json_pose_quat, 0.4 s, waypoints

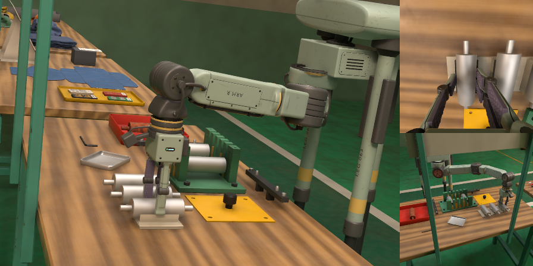R 777 374 42, 0 0 -100, -4 -100 0, 39. Base. Camera 1219 1562 474, -39 -90 -22, -92 37 13
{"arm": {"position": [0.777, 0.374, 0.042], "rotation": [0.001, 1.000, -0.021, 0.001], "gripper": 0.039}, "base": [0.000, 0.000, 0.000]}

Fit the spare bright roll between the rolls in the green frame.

{"arm": {"position": [0.775, 0.373, 0.075], "rotation": [-0.001, 1.000, -0.020, 0.001], "gripper": 0.000}}
